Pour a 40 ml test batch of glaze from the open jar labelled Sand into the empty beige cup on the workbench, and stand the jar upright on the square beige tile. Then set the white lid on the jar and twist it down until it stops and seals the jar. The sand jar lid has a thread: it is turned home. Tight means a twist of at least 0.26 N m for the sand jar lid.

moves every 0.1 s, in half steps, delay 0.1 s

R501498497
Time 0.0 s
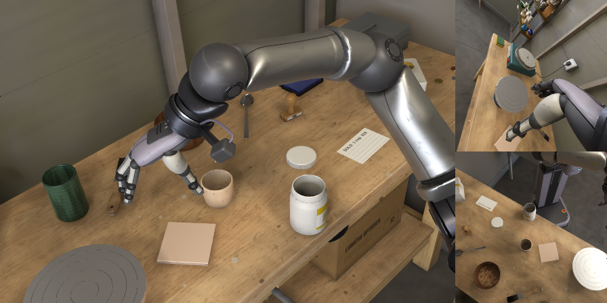C540 R467621376500600500400500497081t513490603i518589604m503590605r489590602e548602420

Rt500499500i500502500
Rt500493497i500508496m500505498r500502499
Rt499486493i500515491m500512493r500508496
Rt500483489i500517488m500516489r500515490
Rt498486490i500516488m500515489r500516489
Rt500492492m500511492
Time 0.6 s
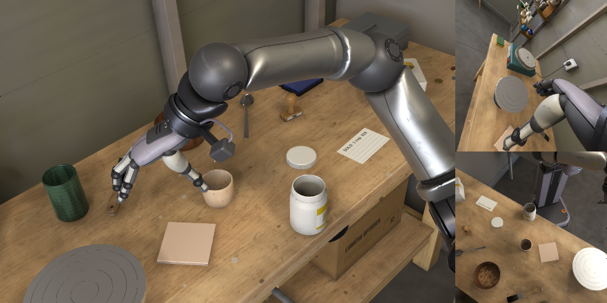C540 R467621376500600500400500497081t512475596i518603597m503603597r489600596e548602420

Rt501496495i500505495m500506495r500508494
hold
Rt501499499i500499501m500499501r500500499
R510506508497500499500t500507506i500489508m500490508r500494504
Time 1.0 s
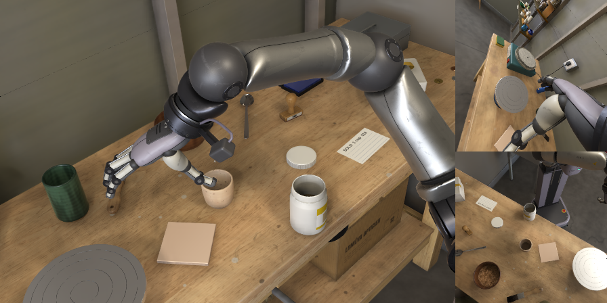C540 R467621376500600500400500497081t513469589i518610590m503611591r489610589e548602420

R522516521492500498500t500509508i500495504m500495504
R538530545483498500500t500509506i500495502m500497500r500495504
R553542563477498499500t500499499i500497502m500496502
R563554578472498497500t500498499r500496503e558578610
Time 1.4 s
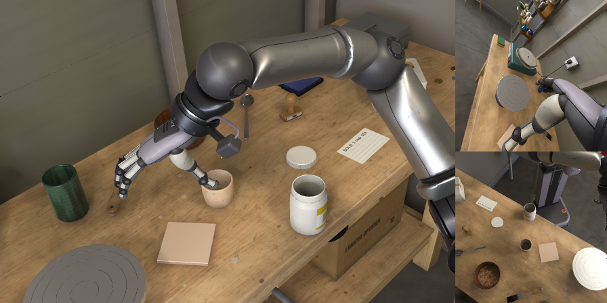C540 R471625381501600494400500497081t513477596i518603595m503605595r489604593e553606429

R569560584469498497500t500499499i500498502m500497503r500496503e558608613
R573562586467498498500t500502501i500498502m500497502e557634609
R574564587467498498500t500503502m500498502e560644592
R572564589466498496500e567646573
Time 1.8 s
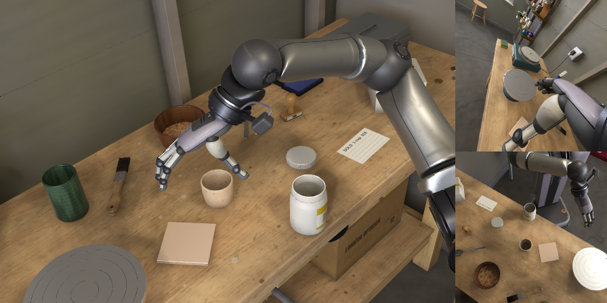C540 R481633393501597477400500495081t513476595i518600597m503601598r489600596e560620444

R572564589468498495500e570644554
R572564589468498495500t500504502i500497501m500499500
R574564590468498495500t500515506i500489504m500494502
R574564590466498496500t500501501i501500500m500501500
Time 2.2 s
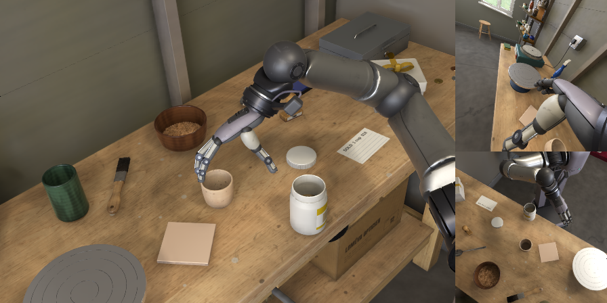C540 R495646410503590456400501494081t513480598i518598599m503599600r490600596e576652456

R572566589467496498500t500497499i500503499m500502500
R571566587467496498500m500503499
R570566588467498498500
R572566589468498495500
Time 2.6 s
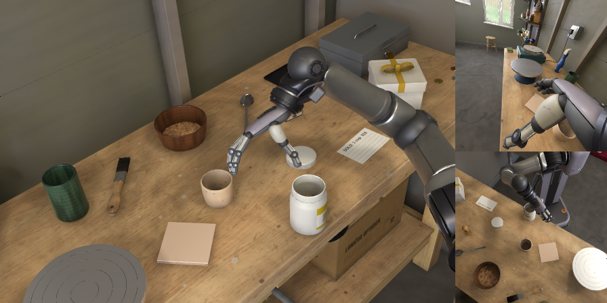C540 R508657425505579439400500492081t513480598i518598599m503599600r490600596e587673453

R572566589468498495500e559556472
R568562582471496496500e555534477
R560554573473498496500e544522482
R548544559477498499500
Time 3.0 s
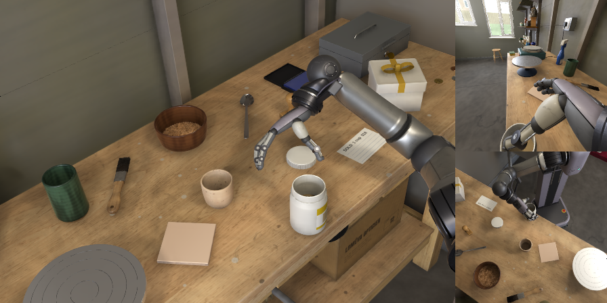C540 R519667438507567426400500491081t513480598i518598599m503599600r489600596e595680449

R537536547482498498500
R526524531489498498500
hold
hold
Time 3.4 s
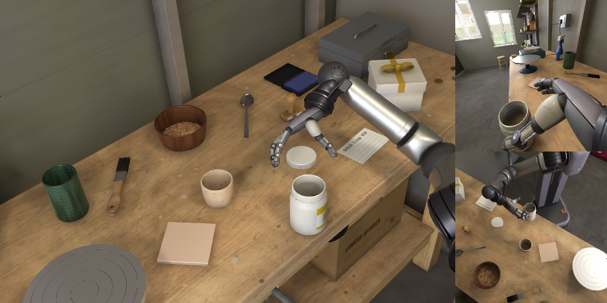C540 R527673448508557419401500490081t513480598i518598599m503599600r489600596e599683447

R499500498500500500500
hold
hold
R499510496497500499500
